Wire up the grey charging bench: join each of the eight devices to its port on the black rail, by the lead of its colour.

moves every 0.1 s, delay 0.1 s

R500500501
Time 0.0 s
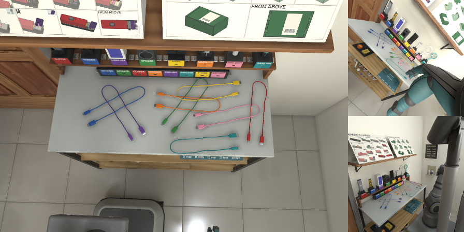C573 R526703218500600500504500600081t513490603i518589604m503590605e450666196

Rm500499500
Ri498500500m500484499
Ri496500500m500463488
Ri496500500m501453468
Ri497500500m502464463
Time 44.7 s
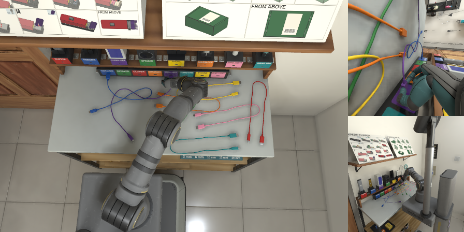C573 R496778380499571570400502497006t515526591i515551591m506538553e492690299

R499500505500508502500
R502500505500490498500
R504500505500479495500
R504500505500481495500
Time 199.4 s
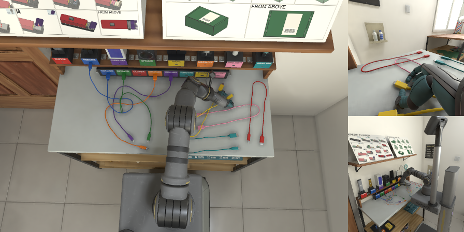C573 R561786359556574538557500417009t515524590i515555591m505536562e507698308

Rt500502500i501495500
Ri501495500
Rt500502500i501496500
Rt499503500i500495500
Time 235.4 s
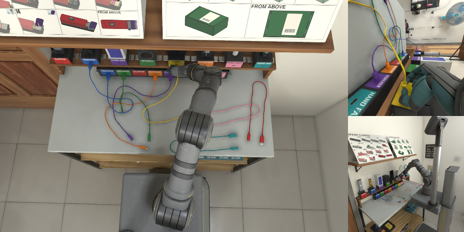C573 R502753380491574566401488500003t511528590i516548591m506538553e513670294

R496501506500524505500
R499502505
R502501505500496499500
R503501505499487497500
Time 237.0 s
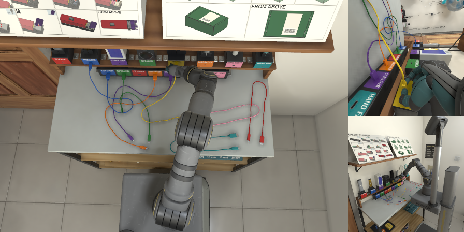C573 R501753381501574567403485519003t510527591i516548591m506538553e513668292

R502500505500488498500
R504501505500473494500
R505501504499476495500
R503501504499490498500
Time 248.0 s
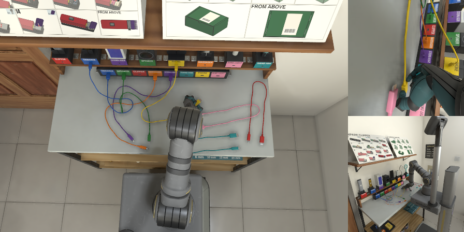C573 R525785354555570545437499578013t513521590i514558591m506536562e508674298

Ri501495501
hold
Rt501502500i500495500
R501504499499500500500t501502500i500495500
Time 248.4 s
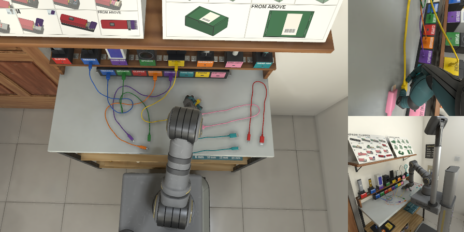C573 R525785354555570545437499578009t513524591i514555592m506536562e508674298

Rt501503500
R501501498i500495500
R502489497t501503500i501495500
R502476497499498500500t501501499i501497499
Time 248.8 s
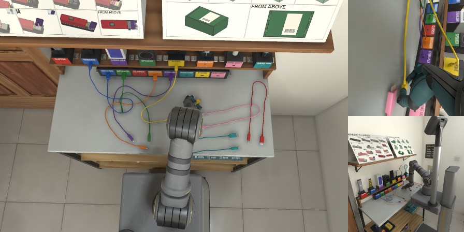C573 R525784353555571544437500578006t514526591i515552592m506536562e508673297

R502469501500492500500t501509495i502491494m500500498
R503472503500485500500t501511494i502490493m500500497
R506480508500480500500t501508496i501493496
R508486511500478500500t501510496i501491496m500500497
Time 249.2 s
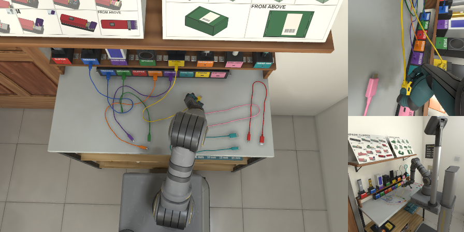C573 R526774355547571553425500567005t514526590i515551591m506536559e511665291

R509491514500478500500m500500497
R509495515500478500500
R509498515500478500500m500500497
R508500515500477500500
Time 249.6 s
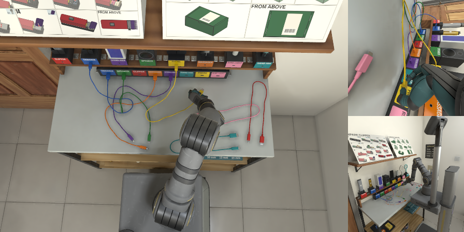C573 R529771361530570564410500543005t514526590i515551592m506537556e518668290

R507503516500477500500
R505506516500478500500m500500498
R504509515500480500500
R503510514500482500500
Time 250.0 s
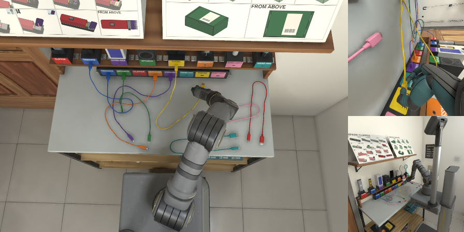C573 R530773367511570570401500515005t514526590i515551592m506537554e523676295

R503510514500487500500m500501499
R502510513500492500500
R501507509
hold
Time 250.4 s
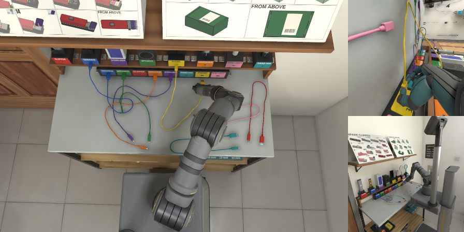C573 R531777372501570571400500502006t514526590i515551592m506537553e524684299

hold
hold
hold
R500501506500499500500
R500503512500497499500
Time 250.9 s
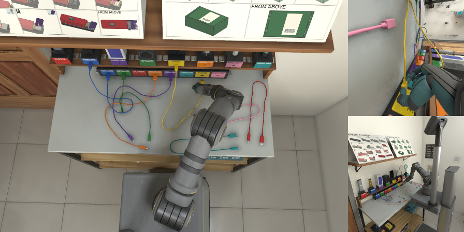C573 R531777372501570571400500502006t514526590i515551592m506538553e524684299

R500503514
R501502511
R501500506
hold
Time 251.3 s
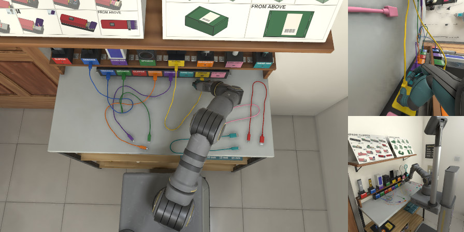C573 R531778377500570571400501499006t514526590i515551592m506538553e524688301

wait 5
R501499501
R501499501500499501500
hold
hold
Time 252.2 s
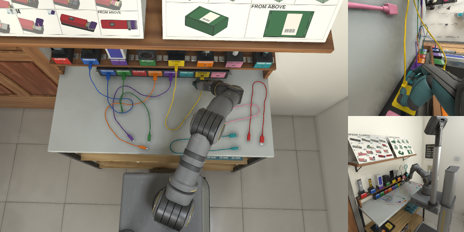C573 R531778377499570571400500499006t514526590i515551592m506538553e525689301

R500499501
R500499502
R500500503
R500500503
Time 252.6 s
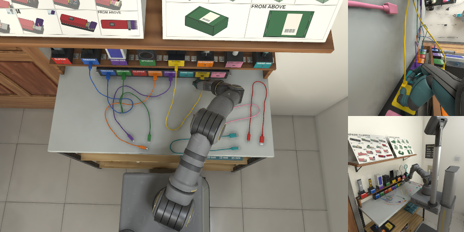C573 R531778378499570571400500499006t514526590i515551592m506538553e525689301

R500500503
R500500504
Rt500512494i502489494
Rt501514493i503487492
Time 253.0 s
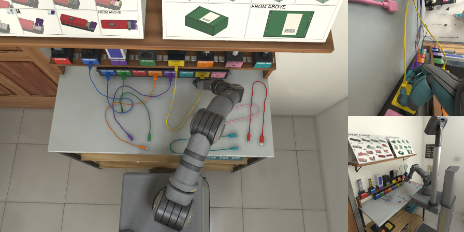C573 R531778379499570571400500499006t515526590i515551592m506538553e525690301

Rt501516492i503485491
Rt502517490i504483489
Rt502519489i504482488
Rt502520488i504481487
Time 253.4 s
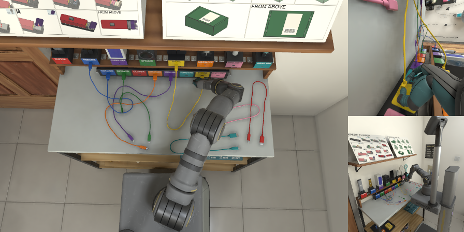C573 R531778379499570571400500499006t514526590i515551592m506538553e525690301

hold
hold
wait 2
Rt502522486i504480486
R500499500t503523485i505479485
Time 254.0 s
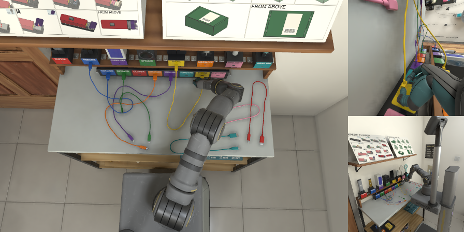C573 R531778379499570571400500499006t514526591i515551592m506538553e525690301

Ri505479484
R500500501500499499500t502520488i504481487
R502500503500494498500t501516491i503485491m500501498
R503500504500489497500t500512493i502488493
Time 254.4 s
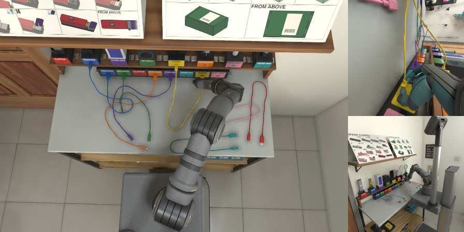C573 R531778379498570571400501496006t515526591i515551592m506538552e525690302

R503500505500491498500t501515492i503486492m500500499
R501501504500497499500t501517490i504484490m500500501
R498500504501511503500t501519489i504482488
R495500505501522506500t502521487i505480486
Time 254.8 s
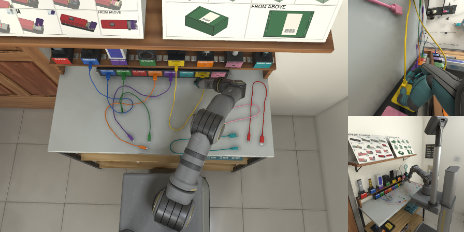C573 R531778379496570571400501493006t515526590i515552591m506538552e525692302

R496500504500519505500t502523485i505478484
R499500504500508502500
R502500504500490497500
R504500503500479494500
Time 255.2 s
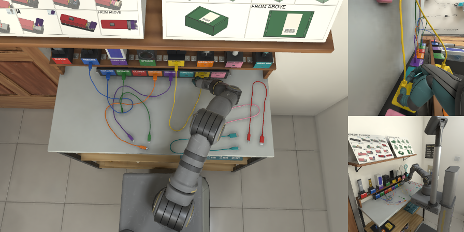C573 R531778380502570572400498505006t515526590i515552591m506538552e524689301

R504500503500481495500
R501500503500492498500
R498500504500510502500
R496500504500521505500
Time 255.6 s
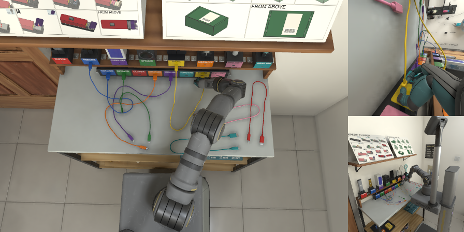C573 R531778380496570571400502493006t515527590i515552592m506538552e525692302

R496500503500519505500
R499500503500508502500
R502500503500491498500
R504500503500479494500
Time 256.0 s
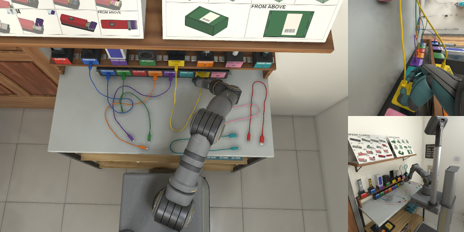C573 R531778380503570572400498505006t515527590i515552592m506538552e524689301

R504501503500481495500
R501501503500492498500
R498500504500509502500
R496500504500521506500e502483493
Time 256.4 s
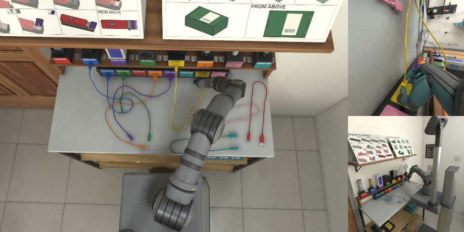C573 R531778380496570571400502493006t515527590i515552592m506538552e525692302

R497500504500519505500e501485494
R499500503500509502500
R500500504500497499500
R501500504500490497500
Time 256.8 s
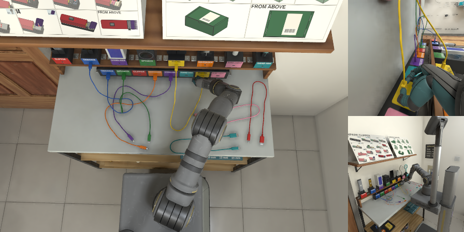C573 R531778380504570571400498507006t514526591i516551591m506538552e525689301

R501500504500490497500
hold
hold
R500500503500500500500
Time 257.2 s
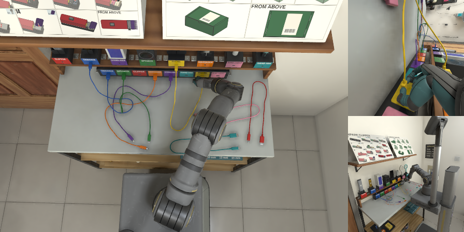C573 R531778380499570571400500499006t515527590i515552592m506538552e525691301

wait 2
R500500501
R500499500
hold
Rt501521486i504479485
Rt500518490i503483489m500500499
Rt499513493i502486492
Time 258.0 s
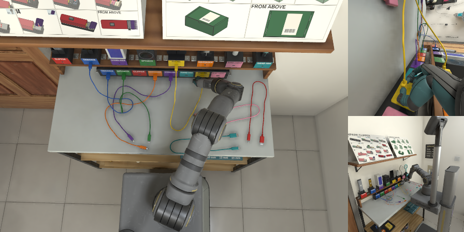C573 R531778380499570572400500499006t515527590i516552592m506538552e525690301

Ri502487492
R500500500t500515491i501485490
Rt500508496i498490494
Rt500501500i497499499
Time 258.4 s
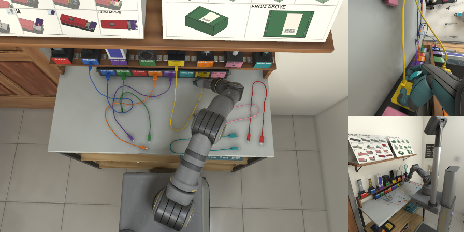C573 R531778380499570572400500499006t514526590i518551592m506538551e525690301

Rt501499500i499501500
Rt501498500i500502500
Rt500498500i499503500
Rt500497500m500500501
Rt499493500i498507500m500499504
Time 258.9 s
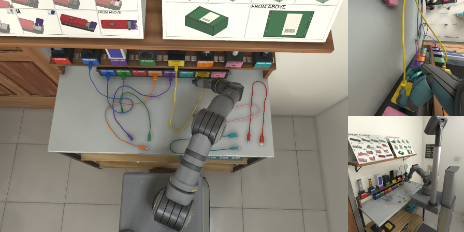C573 R531778380499570572400500499010t515524590i517554592m506538551e525690301

Ri498506500m500499505
Rt499497500i498505500m500498507
Rm500499506
R500495494m500500505
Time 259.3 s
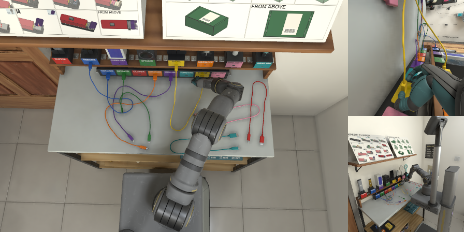C573 R531778380499570572400500499017t514518590i515560592m506536559e525690301

R500486483m500500503
R501480475496503504500i499500499
R501479475490507509500m500500501
R502482479485511514500i499500500
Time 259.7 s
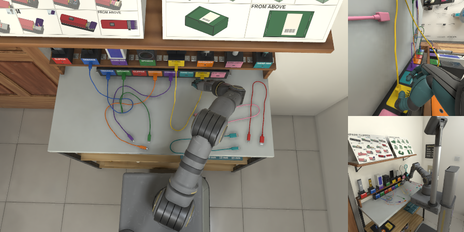C573 R531772372499573568400496503017t514519590i514561591m506536562e525682298

R503485482482512516500
R504486483482513517500
R504487484481513517500
R504487485481512516500
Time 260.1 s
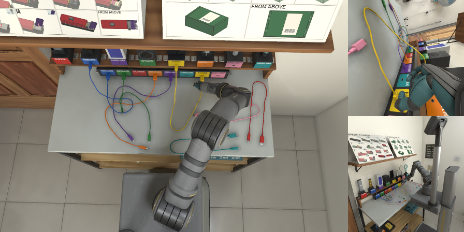C573 R532767365492586550405478523017t514519590i514561592m506536562e525678295

R504488486481512516500
R505489486481513515500
R505489486481513515500
R505490486481513515500
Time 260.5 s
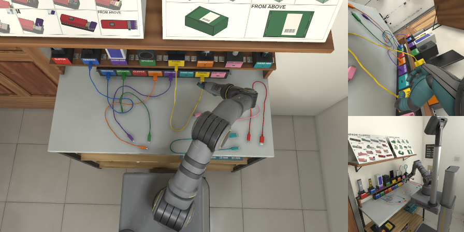C573 R533763359480594529417468545017t514519590i514561592m506536562e525676294

R505490486480512515500
R505491485480512515500
R506493484480513515500
R506497484480513514500
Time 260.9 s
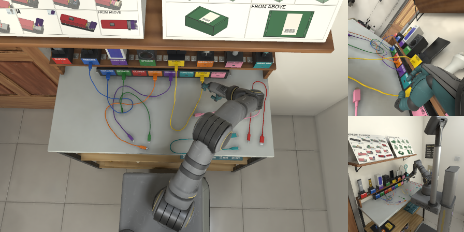C573 R535759353465593509432468566017t514519590i514561592m506536562e526675293

R506503484480513514500
R505509486480512514500
R504515489479512514500
R503519492479512513500
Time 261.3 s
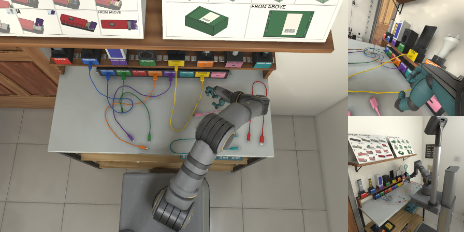C573 R536762347448585492450478584017t514519590i514561592m506536562e529679294

R503522494479513512500
R502522495480512511500
R502521496482510510500
R501520497487508508500
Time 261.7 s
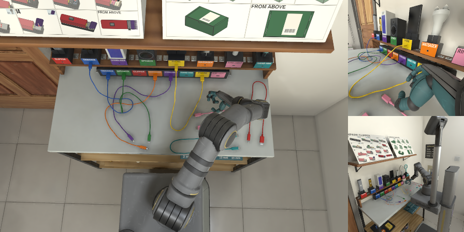C573 R537770344434572480466495594017t514519590i514561592m506536562e531687297

R501520497
R501516498498502501500
R501509498
R500503499500500500500
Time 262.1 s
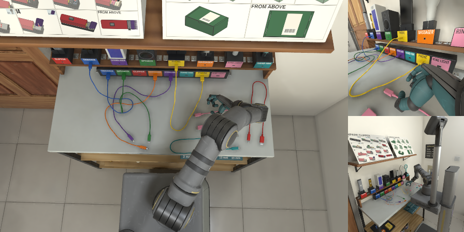C573 R537776343430568478470500595017t514519590i514561592m506536562e533692298

hold
hold
R493503498500502500500
R486507495500505500500
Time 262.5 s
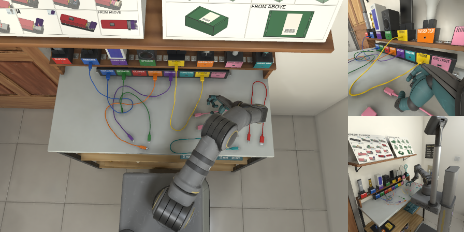C573 R536776343430568479470500596017t514519590i514561592m506536562e533691298

R480511493500508500500
R478514492499509499500
R481516493499507499500
R486516494500505500500
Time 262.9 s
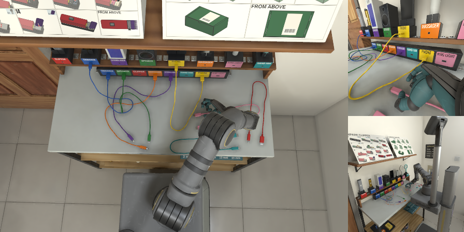C573 R529782340429569485481501598017t514519590i514561592m506536562e530688298

R492515497
R495512499500501500500
R498507500
R499503500
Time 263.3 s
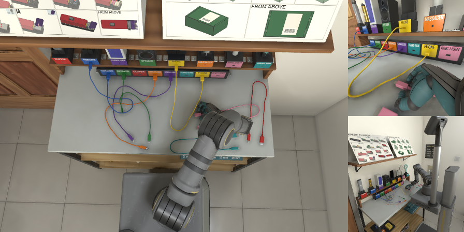C573 R527786339428569487483500599017t514519590i514560591m506536561e530690299

hold
Rm499500501
Rm499500502
R499502500500500497500t500505500i500496500m500500501
R499501501501500491500
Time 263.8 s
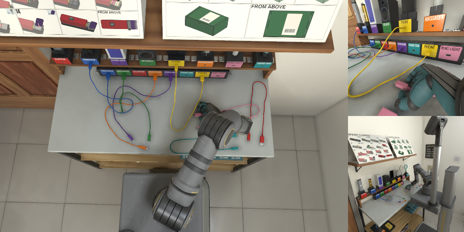C573 R527786340429569488483500599017t514519590i514560591m505536562e530690299

R499501501501500490500i500496500
Ri501496501
R500500500500500498500i500496501
Rt499502500i500496501
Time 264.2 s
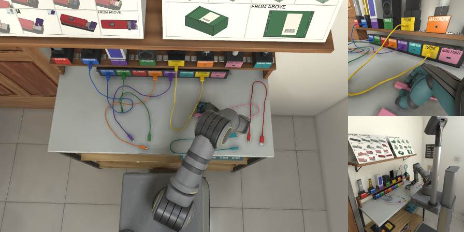C573 R526786340435576489483500599010t515523590i515555591m505536562e528686298

Rt500502500i500495500
Rt500503500i501495500
Rt500503500i501495500
Rt500503500i501495500
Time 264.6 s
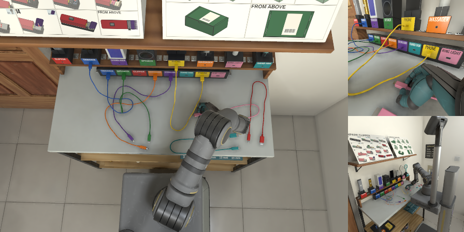C573 R527786340436576489483500599005t515526590i515550591m505536562e528686298

R500493500499500503500t500501499i500498499
R500480499499500508500t500506497i501493496m500500498
R502469499500505511500t501514493i502487492m500500497
R503465500503512510500t501509496i502491495
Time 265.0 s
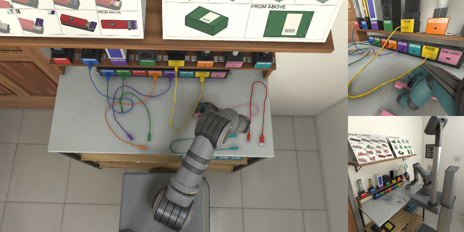C573 R526781340431572488483500599003t515527590i516548591m505536561e528684297

R504467502505519508500t501507498i501493497m500500497
R505469503507522506500m500500497
R506472504507522505500
R506473504507522504500m500500497
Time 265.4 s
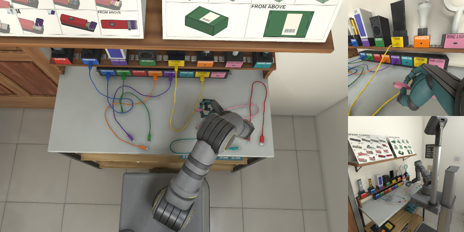C573 R528769341424564511508493599003t515527590i516548592m505536558e529674291

R507474505507523504500
R508475506507523503500
R510475508507523502500i501493496m500500498
R511475510507523501500
